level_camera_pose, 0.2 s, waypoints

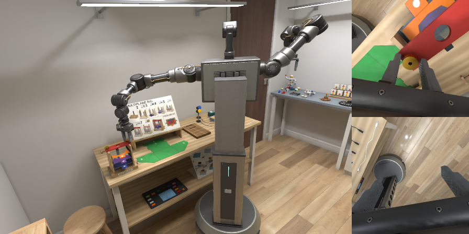R 869 307 1606, 0 100 0, 98 0 -20, 110. L -385 627 1205, 1 100 0, -92 1 39, 35. Base. Camera 840, -3 37 93, 100 8 0
R717577651500600500598500480110 L404657551501600500408501539035 B500500500

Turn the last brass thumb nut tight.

L404657551501600500402501482035
